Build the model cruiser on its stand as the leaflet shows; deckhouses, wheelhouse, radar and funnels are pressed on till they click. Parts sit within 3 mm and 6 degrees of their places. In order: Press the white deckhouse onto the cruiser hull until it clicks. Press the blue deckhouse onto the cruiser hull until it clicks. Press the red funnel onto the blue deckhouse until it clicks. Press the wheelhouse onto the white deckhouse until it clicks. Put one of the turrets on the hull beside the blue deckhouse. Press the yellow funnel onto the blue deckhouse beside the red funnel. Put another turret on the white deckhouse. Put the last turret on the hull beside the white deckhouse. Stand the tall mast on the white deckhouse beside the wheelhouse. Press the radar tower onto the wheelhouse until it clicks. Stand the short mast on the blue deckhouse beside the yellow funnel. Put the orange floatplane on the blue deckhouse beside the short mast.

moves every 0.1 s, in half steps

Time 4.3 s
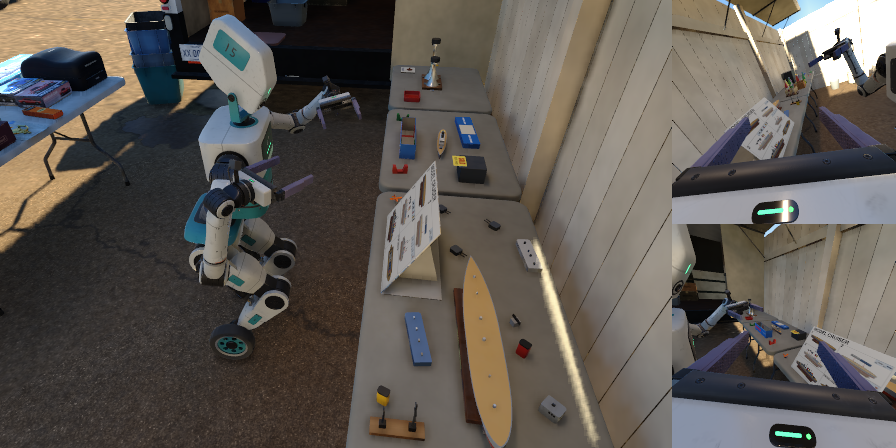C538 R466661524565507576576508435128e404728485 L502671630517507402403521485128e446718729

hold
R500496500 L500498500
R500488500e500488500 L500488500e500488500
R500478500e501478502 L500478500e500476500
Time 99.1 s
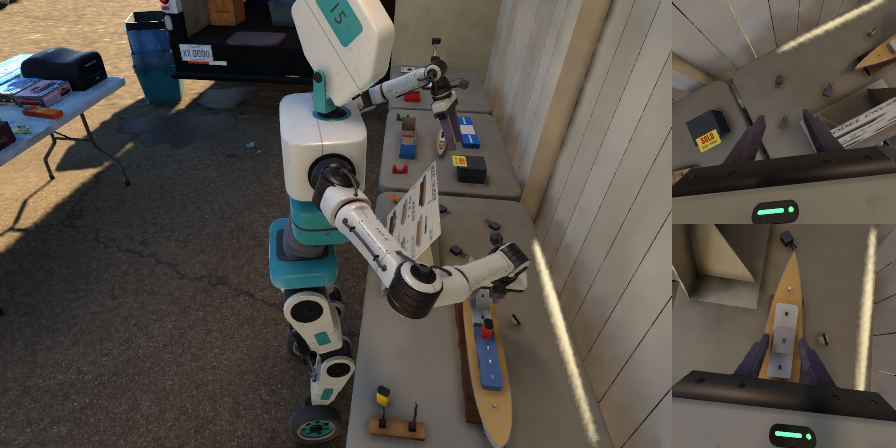C538 R598724455506591541599500486054e532644386 L603678595536591480453500412070e521654638

R499442511497494500500
R504478560496486501500
R508508598494480502500
R511520605493476501500e581516559
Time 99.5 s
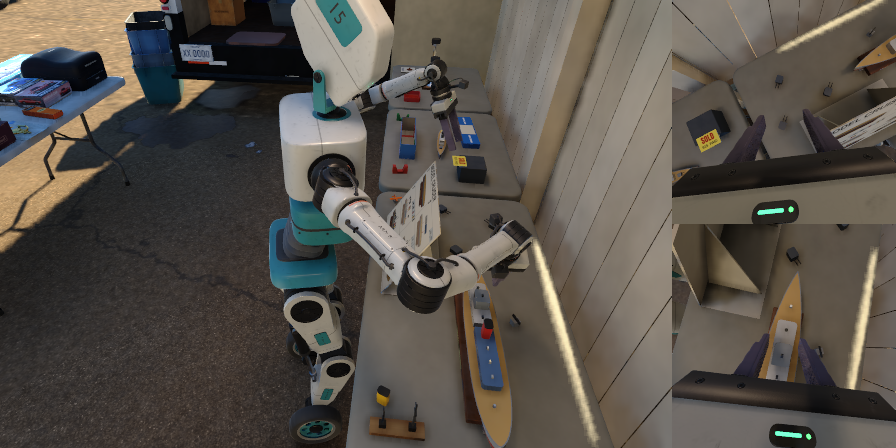C538 R599716465502592539600500495054e540645391 L603678595536591481453500412070e521654638

R510526604493474501503e581514569
R508530602493474501500e577516577
R508530602492474499506
R511530603493474498500
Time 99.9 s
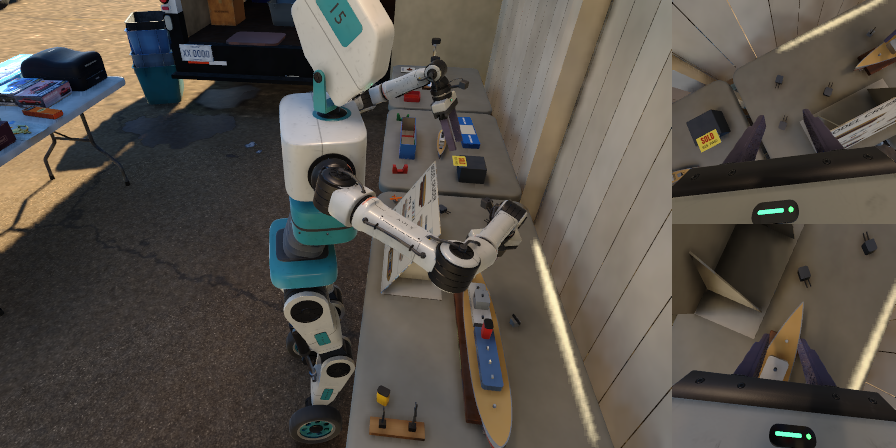C538 R600721485495594534599501512054e557648408 L603678595536591481453500412070e521654638

R510530601493474498506
R509532599493474498500
R510534601494474495500
R510534601494474495500
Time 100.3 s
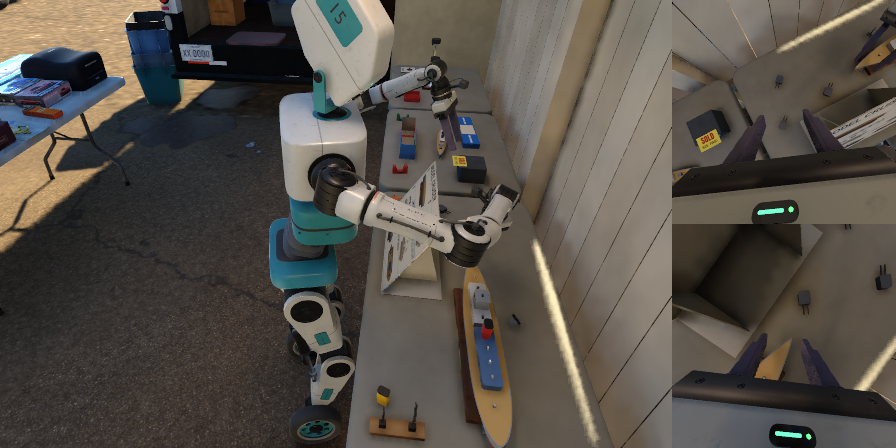C538 R603728508490596527595501532062e568652431 L603678595536591481453500412070e521654638

R509536599492474496500
R509540597494476495500
R506542586496480495503
R503544569498486497500
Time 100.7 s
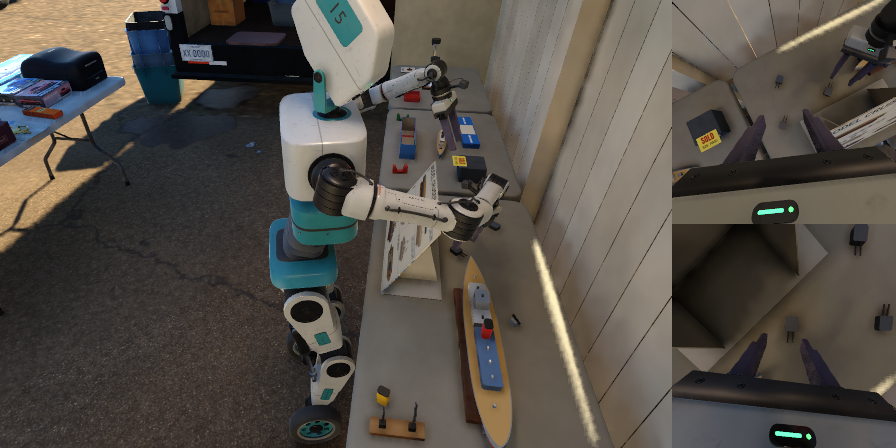C538 R604736529488597520587501550062e571656458 L603678595536591481453500412070e521654638

R503540546
R502532522
R501520507
hold
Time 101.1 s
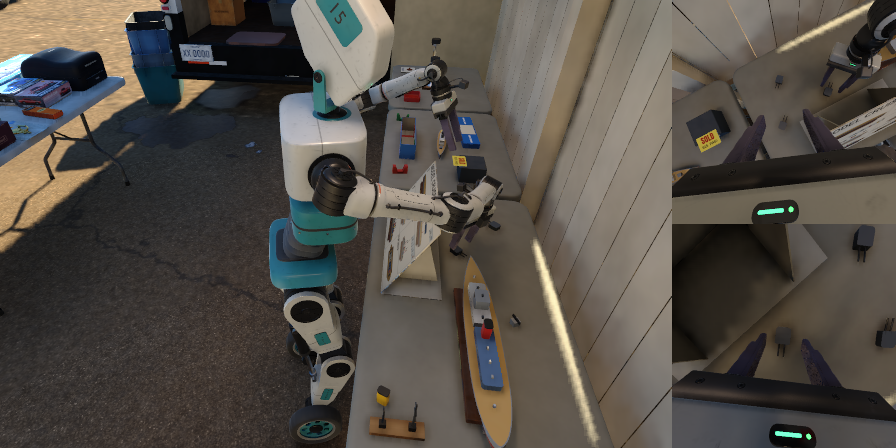C538 R605744538488598518585501553065e569660467 L603678595536591481453500412070e521654638

hold
hold
hold
hold
R497510500500498500491
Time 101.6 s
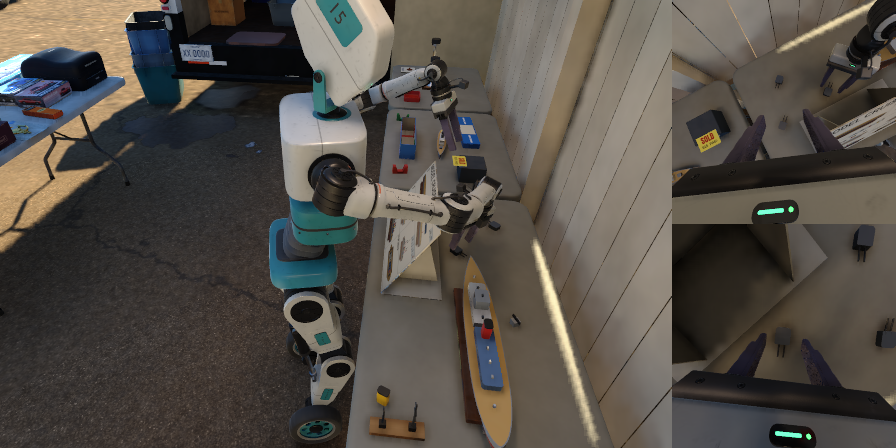C538 R605744538488598518585500553065e569660467 L603678595536591480453500412070e521654638

R496524501500496500500
R494534505500496500500
R495538506502496499500
R495532506
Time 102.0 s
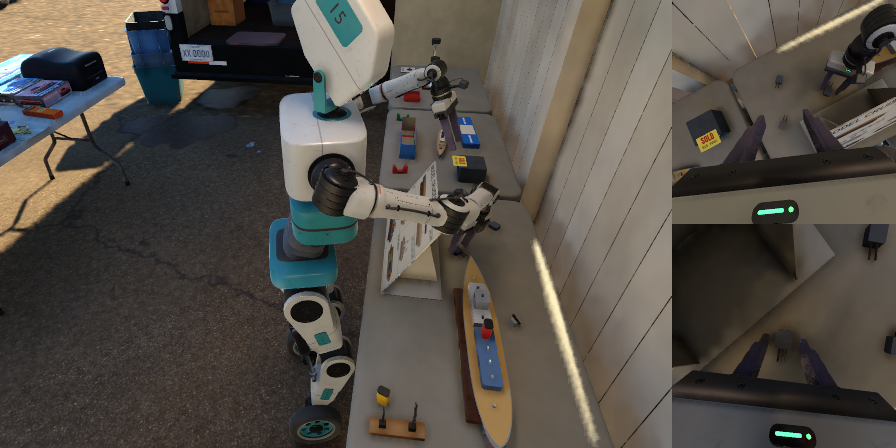C538 R604750538487598518583500555056e567663470 L603678595536591480453500412070e521654638

R495520504
R498510501500500500500
R500504500
hold
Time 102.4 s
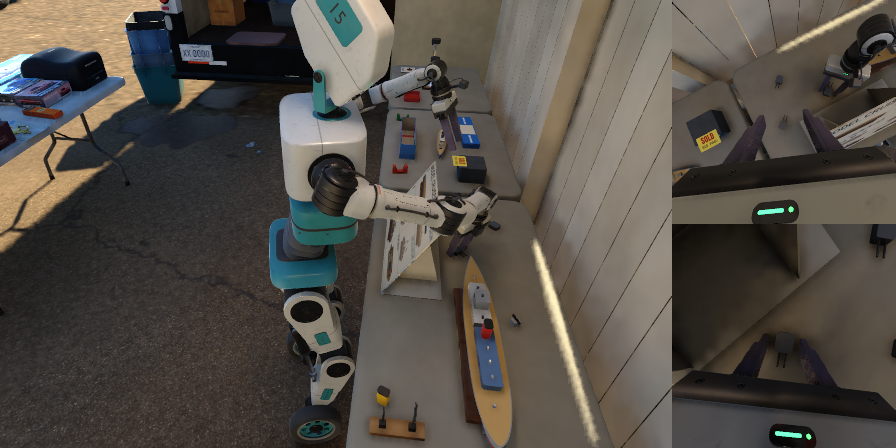C538 R603754539487597518583500556056e567665471 L603678595536591480453500412070e521654638

R500500500500500500472
hold
hold
hold
hold
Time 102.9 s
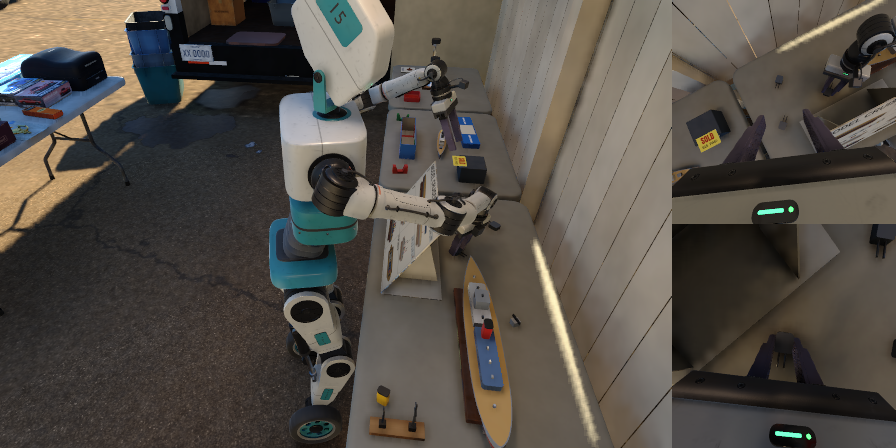C538 R603754539487597518583500556032e567665471 L603678595536591480453500412070e521654638

hold
R500500500500500500494
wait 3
Re494516502
R500500503e487524500
Re487524503
